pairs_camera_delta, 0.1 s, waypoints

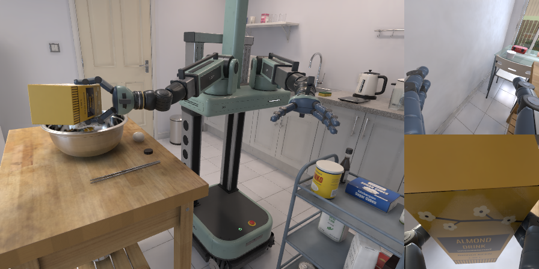R -351 -98 686, -89 7 -45, -3 98 21, 88, tips 0 -52 145, 12 53 146, -12 53 146. L 269 -34 627, -36 52 -77, -93 -17 32, 126, tips 0 75 146, 12 -74 146, -12 -74 147. Camera 386, 5 -93 -36

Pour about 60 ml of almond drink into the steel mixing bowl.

R: position x=+0 y=+0 z=-1 rotation rx=+0.1 ry=-0.1 rz=+0.2 grip=-15 thumb thumb_x=+0 thumb_y=+36 thumb_z=-6 index index_x=+0 index_y=-34 index_z=-4 middle middle_x=+0 middle_y=-34 middle_z=-4 | L: position x=+0 y=+0 z=+0 thumb thumb_x=+0 thumb_y=+1 thumb_z=+0 index index_x=+0 index_y=+0 index_z=+0 middle middle_x=+0 middle_y=+0 middle_z=+0
